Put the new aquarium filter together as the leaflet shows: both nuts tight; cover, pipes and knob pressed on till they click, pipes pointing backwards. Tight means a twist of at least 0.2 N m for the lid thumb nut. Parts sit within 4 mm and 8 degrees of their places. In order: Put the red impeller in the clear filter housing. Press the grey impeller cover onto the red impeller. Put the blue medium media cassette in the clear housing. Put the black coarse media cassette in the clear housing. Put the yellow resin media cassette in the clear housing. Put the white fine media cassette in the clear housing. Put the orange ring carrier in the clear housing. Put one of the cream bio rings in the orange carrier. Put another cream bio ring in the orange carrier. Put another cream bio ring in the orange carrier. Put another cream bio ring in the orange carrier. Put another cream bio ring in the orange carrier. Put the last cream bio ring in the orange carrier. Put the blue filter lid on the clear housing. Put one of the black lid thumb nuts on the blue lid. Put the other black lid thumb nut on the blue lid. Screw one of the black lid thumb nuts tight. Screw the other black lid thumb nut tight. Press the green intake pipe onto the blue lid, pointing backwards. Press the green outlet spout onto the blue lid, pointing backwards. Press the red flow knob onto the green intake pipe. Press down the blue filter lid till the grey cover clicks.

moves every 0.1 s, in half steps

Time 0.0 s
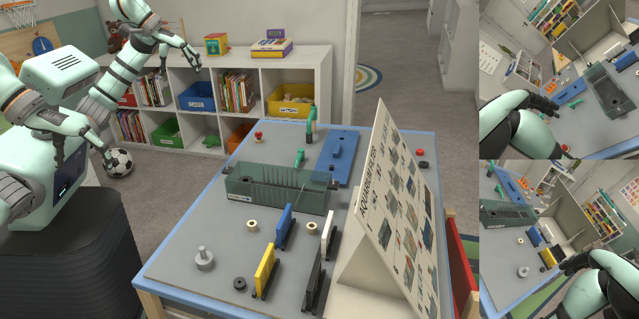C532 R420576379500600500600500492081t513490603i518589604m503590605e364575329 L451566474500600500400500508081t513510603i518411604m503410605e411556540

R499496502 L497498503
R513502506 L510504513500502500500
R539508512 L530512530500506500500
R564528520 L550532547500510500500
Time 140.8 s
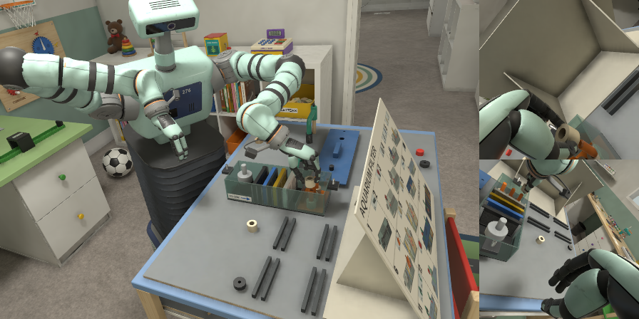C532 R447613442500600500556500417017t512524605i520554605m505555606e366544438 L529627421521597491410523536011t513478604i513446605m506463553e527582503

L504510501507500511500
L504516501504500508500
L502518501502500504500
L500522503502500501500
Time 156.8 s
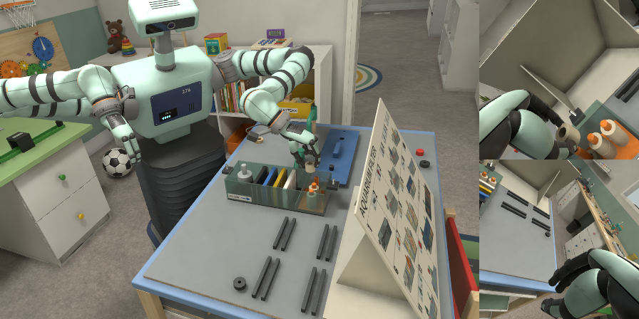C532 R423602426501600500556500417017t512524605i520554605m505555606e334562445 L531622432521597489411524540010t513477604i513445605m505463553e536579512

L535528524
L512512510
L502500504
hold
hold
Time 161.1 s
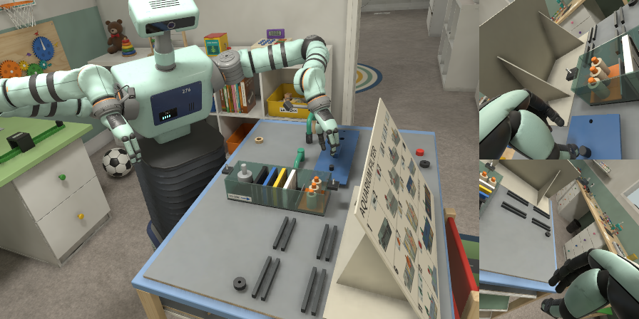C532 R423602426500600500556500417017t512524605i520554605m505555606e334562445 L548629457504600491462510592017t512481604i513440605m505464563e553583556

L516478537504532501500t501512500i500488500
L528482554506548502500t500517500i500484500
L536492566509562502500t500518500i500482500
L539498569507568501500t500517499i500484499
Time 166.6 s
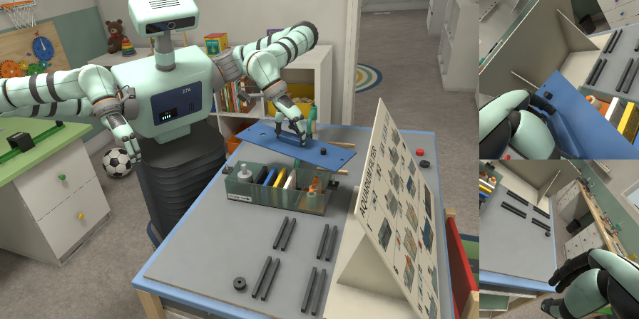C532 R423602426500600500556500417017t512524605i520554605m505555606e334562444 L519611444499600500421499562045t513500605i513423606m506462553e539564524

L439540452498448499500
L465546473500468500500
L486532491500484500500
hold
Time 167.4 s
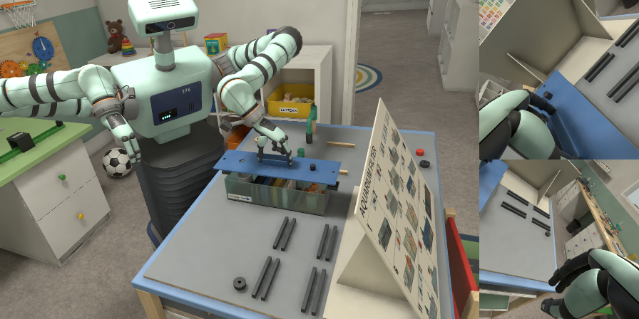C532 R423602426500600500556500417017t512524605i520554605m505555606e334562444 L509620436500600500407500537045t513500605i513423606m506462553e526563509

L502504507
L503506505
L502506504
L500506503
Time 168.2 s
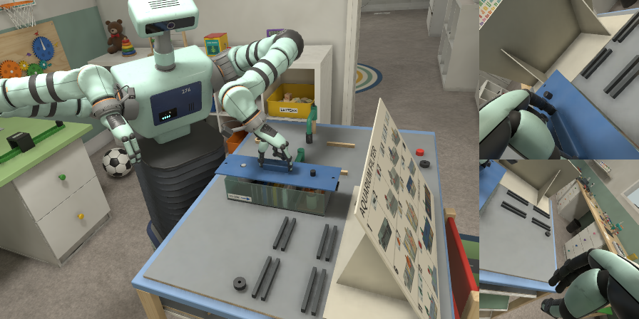C532 R423602426500600500556500417017t512524605i520554605m505555606e334562444 L510625437500600500408500538045t512500605i513423606m506462553e527566508

L500506503
L500506503
L500506503
L500506503
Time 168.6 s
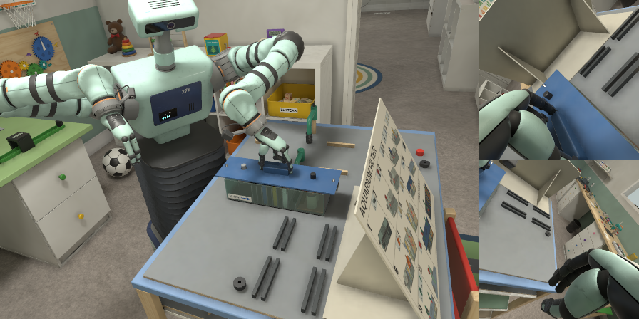C532 R423602426500600500556500417017t512524605i520554605m505555606e334562444 L510627436500600500408500538045t512500605i513423606m506462553e527567508

L499506504
hold
L500498503
Lt501483500
hold
Lt501486501i501513501
Lt500495501i500505501
L500496503t500501500i500499500
Lt500501500i500499500
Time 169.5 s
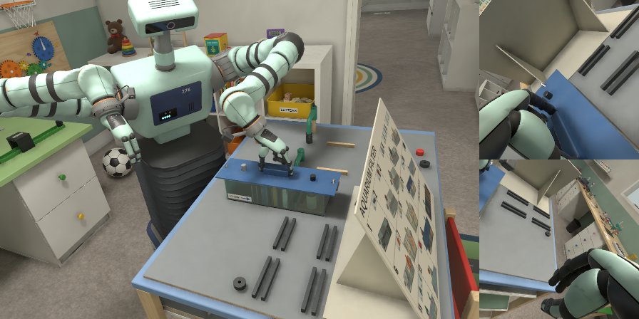C532 R423602426500600500556500417017t512524605i520554605m505555606e334562444 L510628437500600500408500538047t512501605i512421606m506462553e527568508

L500494503t500502500i500499500
Lt500502500i500498500
L502492504t500505500i500495500m500500501
L508474506m500501505
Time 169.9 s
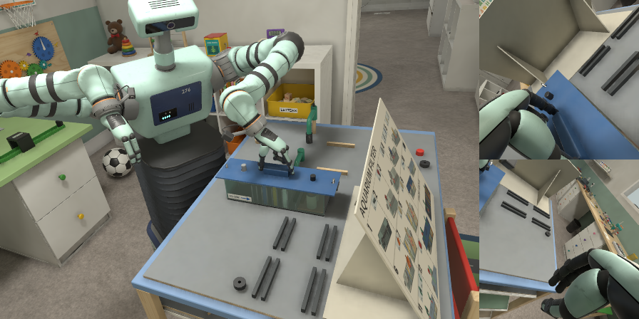C532 R423602426500600500556500417017t512524605i520554605m505555606e334562444 L510627437500600500408500538053t512505605i512417605m506463553e527567508

L519456511m500502506
L555458528i500499500m500501506
L595470543500498500500m500500505
L614480551
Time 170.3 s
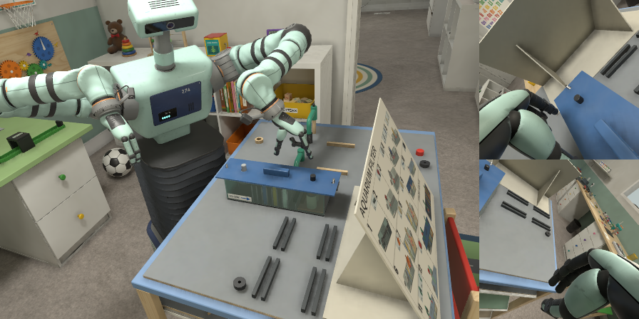C532 R423602426500600500556500417017t512524605i520554605m505555606e334562444 L525619443500600500407500538055t512507604i512415605m506464561e535564517

L617486553500498500500
L615490552500496500500
L615492552m500500501
L615494552
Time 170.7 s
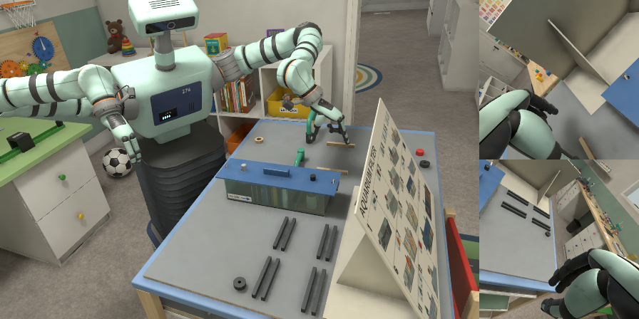C532 R423602426500600500556500417017t512524605i520554605m505555606e334562444 L551618455500600500407500536055t512507604i512415605m506464562e545567535

L611498551500496500500
L590506542
L562512529
L531508516
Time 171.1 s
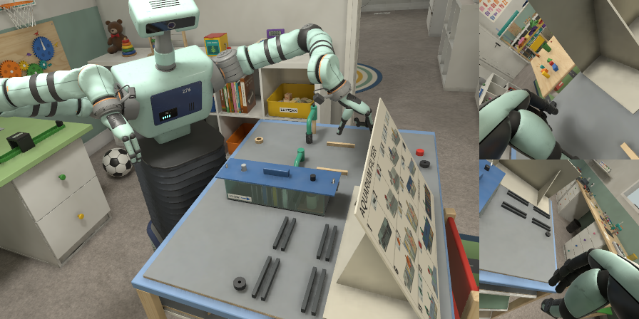C532 R423602426500600500556500417017t512524605i520554605m505555606e334562444 L569620462499600500406499534055t512507604i512415605m506464562e550571546

L508500506
hold
hold
L499498502
hold
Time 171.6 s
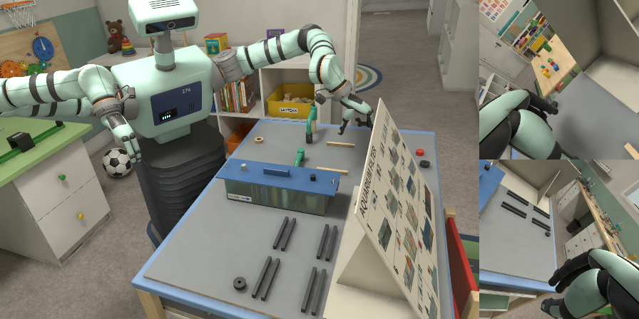C532 R423602426500600500556500417017t512524605i520554605m505555606e334562444 L570620463500600500406500534055t512507604i512415605m506464562e550572547

B505494499
B513482498
R495502493 B522470497
B528463496
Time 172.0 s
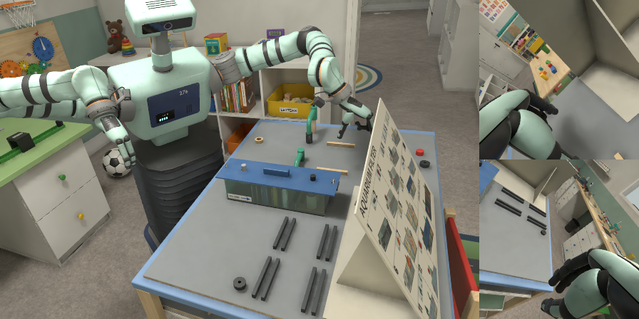C532 R420602418500600499555500417017t512524605i520554605m505555606e330562436 L567620454499600499406500535055t512507604i512415605m506464562e547572537

B529461496
B527463497
B521472497
B512484498
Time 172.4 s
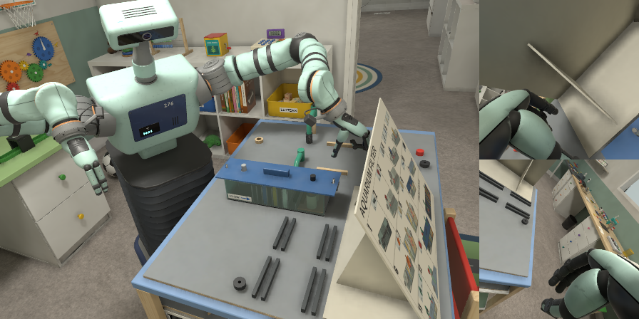C532 R410603398500600500554500416017t512524605i520554605m505555606e322562419 L558620432500600501407500536055t512507604i512415605m506464562e540571518

hold
hold
hold
hold
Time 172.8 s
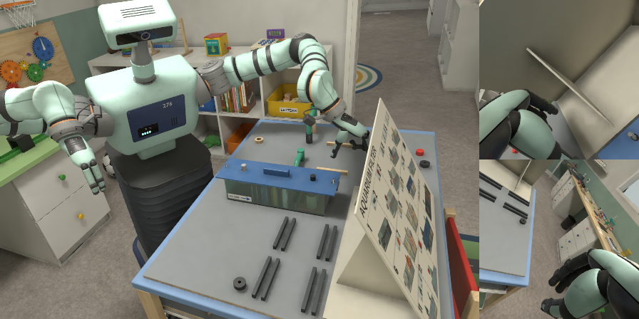C532 R410602398500600499554500416017t512524605i520554605m505555606e322562418 L558620432500600500407500536055t512507604i512415605m506464562e539571516

hold
hold
hold
hold
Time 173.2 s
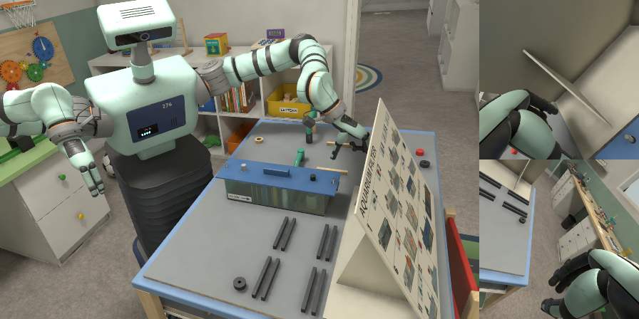C532 R410602397500600500554500416017t512524605i520554605m505555606e322562418 L557620431500600500407500536055t512507604i512415605m506464562e539572516

Li501500500
Lt501501500i502499500m499499510
Lt501502499i505497499m498489528
Lt500503499i506495499m499465540
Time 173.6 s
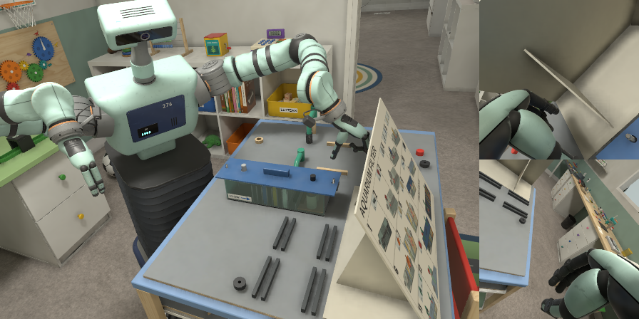C532 R410602397500600500554500416017t512524605i520554605m505555606e322562418 L558620432500600500407500536056t513508604i515415605m505463574e539572516

Lt500503499i505496499m500454532
Lm502457515
Lm502475502
Lm501489500
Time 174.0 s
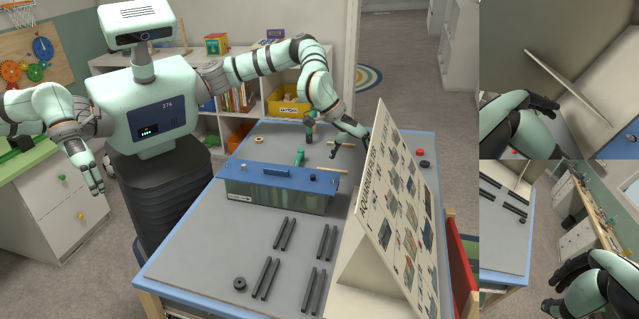C532 R410602397500600500554500416017t512524605i520554605m505555606e322562418 L558620432500600500407500536081t513510603i519411604m505417606e539572516

Lm500496500
Lt500498501m500501500
L510490513t500490501i501506501m500507500
L526480532t500484501i501511501m500511500
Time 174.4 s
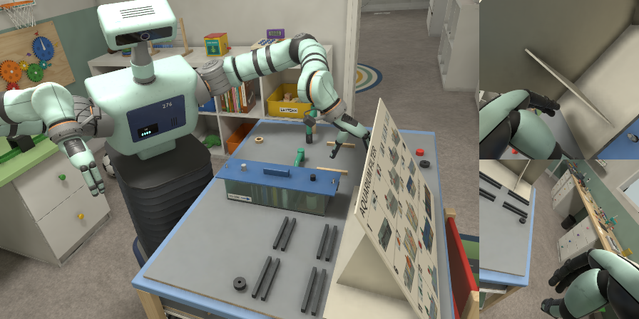C532 R410602397500600500554500416017t512524605i520554605m505555606e322562418 L558620433500600500407500536081t513508604i520412605m505413605e540571517

L548478555500498500500t500489501i500513501m500512500
L566484576t500492500i500511500m500511500
L581492584500498500500t500497499i500511500m500512500
L591496579500496500500t500498498i500510500m500511500
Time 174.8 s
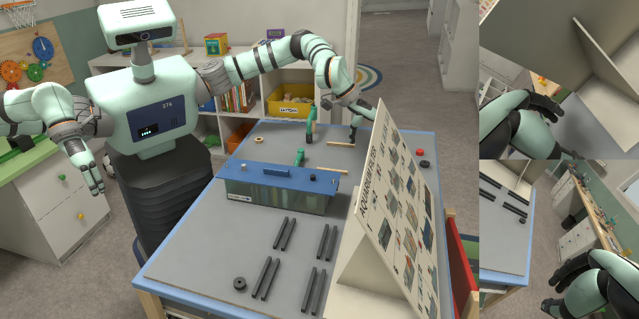C532 R410602398500600500554500416017t512524605i520554605m505555606e322562418 L573617447499600500406500535055t513495605i520428606m505428606e541572531

L601496561t500494499i500504500m500505500
L610496543501498498500t500491500i500505500m500504500
L616500524500496497500t500497500i500502499m500503499
L616506508t500493499i500506499m500507498e505518441
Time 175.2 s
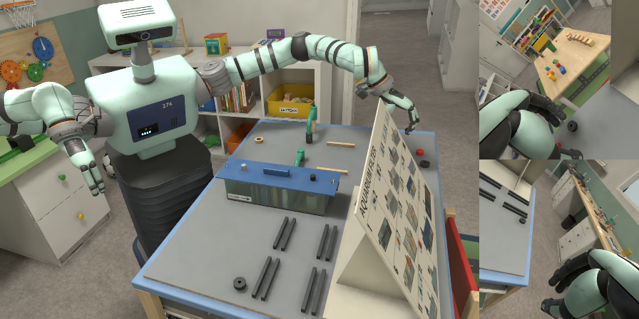C532 R410602397500600500554500416017t512524605i520554605m505555606e322562418 L597617457499600500405499533041t513488605i520435606m505435605e542575533

L604530501500498497500t500497500i500501500m500501500
L583558497500498497500t500495499i500503500m500502500
L555572497t500499500i500499500m500498501
L525564498i500499500
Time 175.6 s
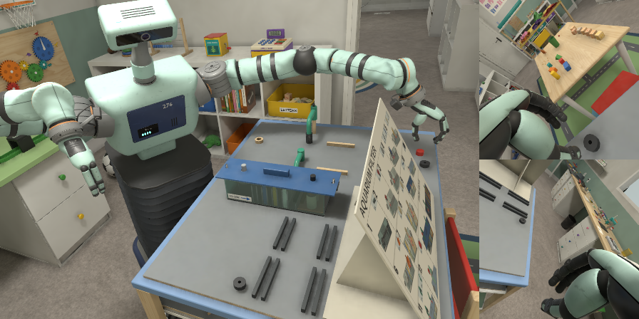C532 R410602397500600500554500416017t512524605i520554605m505555606e322562418 L615627457499600500405499531034t513484604i520437605m505438605e542583518

L506540499t500501500
L497514500m500499500
hold
hold
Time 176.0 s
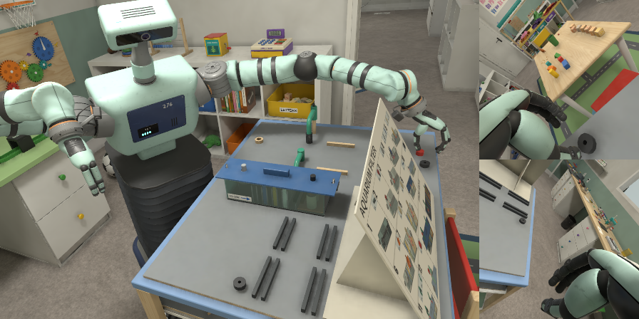C532 R410602398500600500554500416017t512524605i520554605m505555606e322562418 L617634457500600500405500531036t513485604i520436605m505436605e542586518

hold
hold
hold
L494496501
L493496499
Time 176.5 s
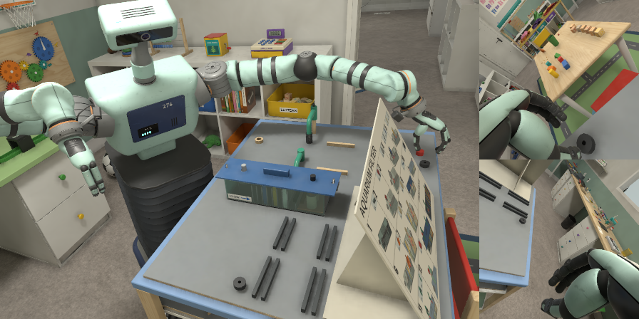C532 R410602397500600500554500416017t512524605i520554605m505555606e322562418 L617635457500600500405500531036t513485604i520436605m505436605e542586518

hold
hold
L497500503
L499526504
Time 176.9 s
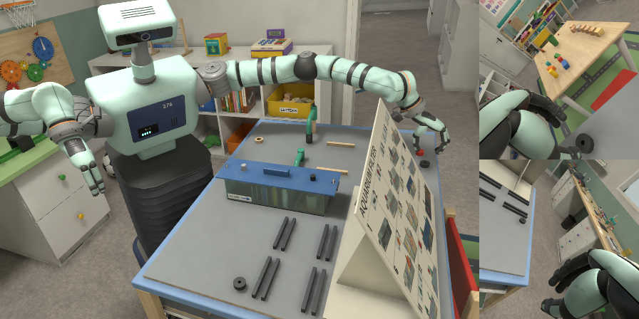C532 R410602397500600500554500416017t512524605i520554605m505555606e322562418 L617636457500600500405500531036t513485604i520436605m505436605e542586518

L499550504500498500500
L499552504
L497542503
L496522502
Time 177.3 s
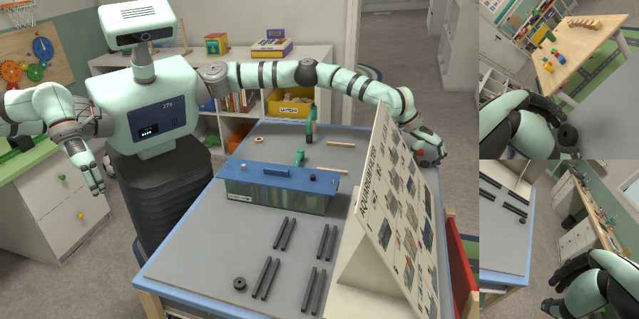C532 R410602397500600500554500416017t512524605i520554605m505555606e322562418 L617647457500600500405500531036t513485604i520436605m505436605e542591517

hold
hold
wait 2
Rt500495500i500505500m500505500 Lt500495500i500505500m500505500
Rt500490500i500510500m500510500
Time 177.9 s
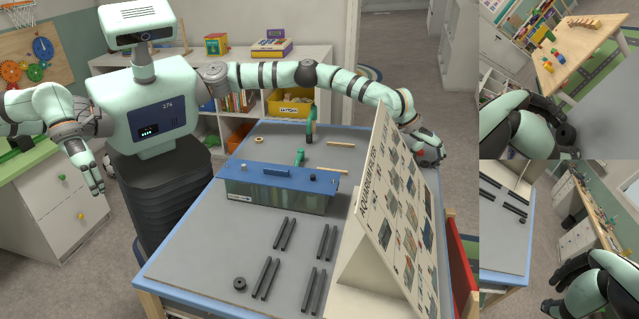C532 R410602397500600500554500416022t512522605i520556605m505557606e322562418 L617647457500600500405500531032t513483604i520438605m505438605e542591517

Li500505500m500505500
Lt500497500i500505500m500505500
Lt500497500i500505500m500505500
Li500505500m500505500
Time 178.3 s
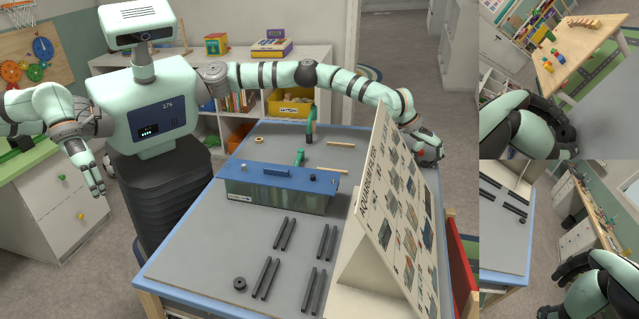C532 R410602397500600500554500416036t512515605i520564605m505564606e322562418 L617647457500600500405500531024t513480604i520444605m505443605e542591517

Lt500497500i500505500m500505500
Lt500499500i500501500m500501500
Lt501492498i499503499m500503498
Lt501485496i499505498m500505497
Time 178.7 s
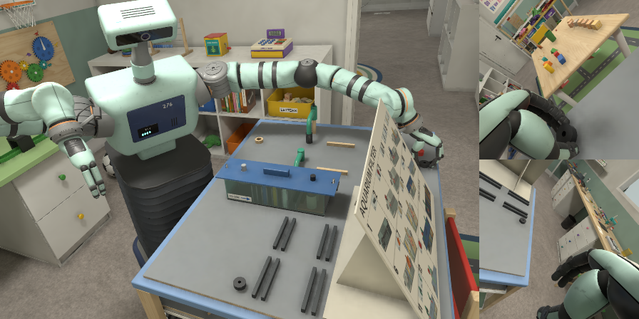C532 R410602397500600500554500416037t512515605i520564605m505564606e322562418 L617647457500600500405500531021t513479604i520446605m505446605e542591517

R511498496500504500500 L497494503t501484496i499507498m500507497
R533500486500510500500 L497492503t501484496i499508498m499507498
R557508475500516500500 L490482502i499509498
R579520465500522500500 L476468506500498500500m499508497
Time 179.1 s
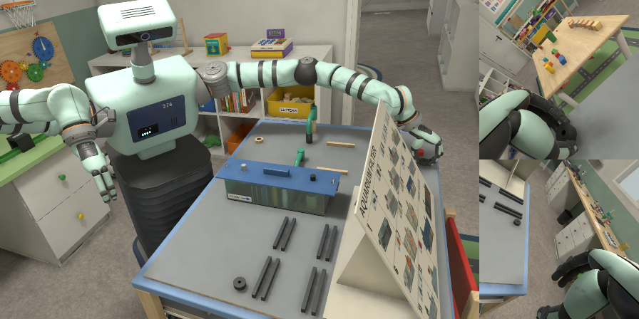C532 R417603394500600500548501412037t512515605i520564605m505564606e331557413 L616645457500600500405500530019t513477604i520445606m505446605e543590518

R591530459498524499500 L450458513500494500500
R597536459498526499500 L418452520500490500500e499444567
R596538460498528499500 L396452528500488500500
R594538459497526497500 L388456529500486503500
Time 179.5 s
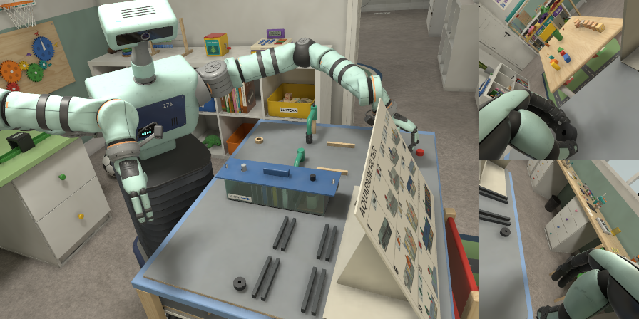C532 R441612384499600501527501404037t512515605i520564605m505564606e358551405 L598635462502600499403502523019t513477604i521446606m505447605e542579533

R594540456497526497500e628508487 L386458522500486503500
R594542456497526497500 L386458512500486503500
R596542457497526497500 L389456496502484504500
R594542459500526497500 L393454476502482504500
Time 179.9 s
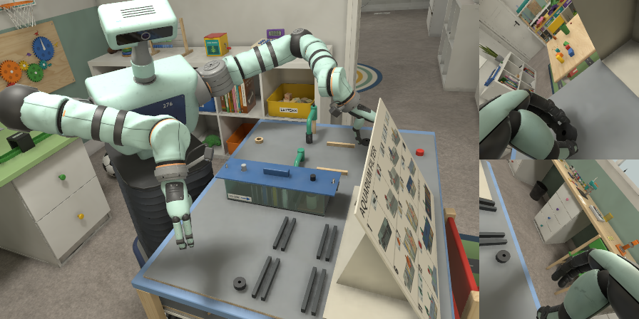C532 R460621375499600501510501400037t512515605i520564605m505564606e386555403 L576628463501600499401501513019t513477604i521446606m505447605e540573541

R591544456498526496500 L401452453503482503500i498509497m500506498
R590546458497524497500 L412454431503484503500
R575542466497520497500 L423456415502486501500
R553536477497514497500 L436458405502486501500e479474378
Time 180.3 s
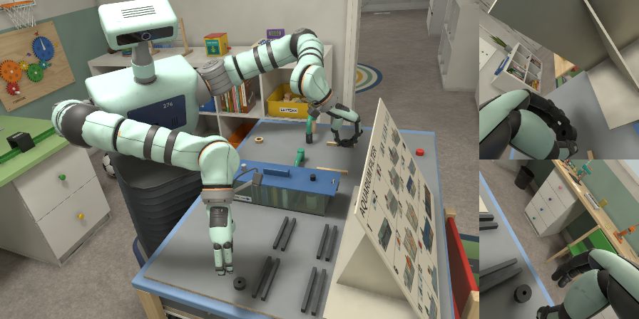C532 R482632366499600501490501400037t512515605i520564605m505564606e410569408 L556618447500600500400500499019t513477604i520446606m505447605e540569525

R529524487497508497500 L442460402500486500500
R508508496497504497500 L444464401500486500500
R497498500 L453474413500488500500
L465490436498492499500
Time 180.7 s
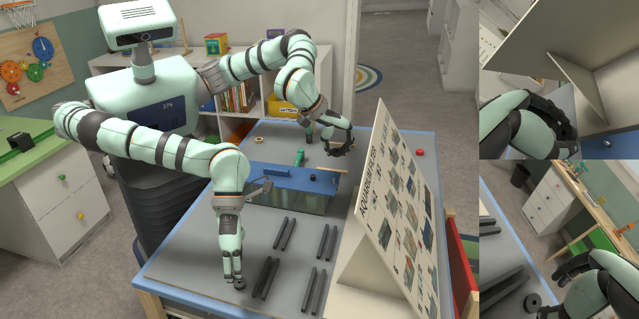C532 R484635364500600500487500401037t512515605i520564605m505564606e416575411 L547612428500600501401500489019t513477604i520446606m505447605e532564501

L478500464498496499500
L490500487
hold
hold
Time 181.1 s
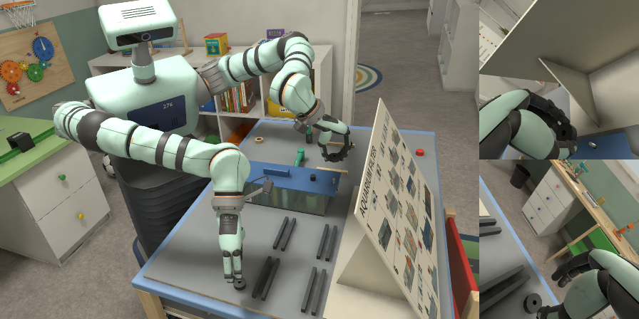C532 R484635364500600500487500401037t512515605i520564605m505564606e416575411 L544612423500600500401500487019t513477604i520446606m505447605e529564495

hold
hold
R494498501
R493498499
hold
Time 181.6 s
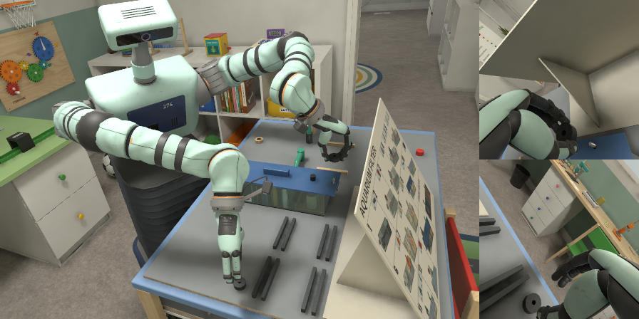C532 R484635364500600500487500401037t512515605i520564605m505564606e416574410 L544612423500600500401500488019t513477604i520446606m505447605e529564495

hold
R496510505500492500500
R496526507500484500500
R496536505
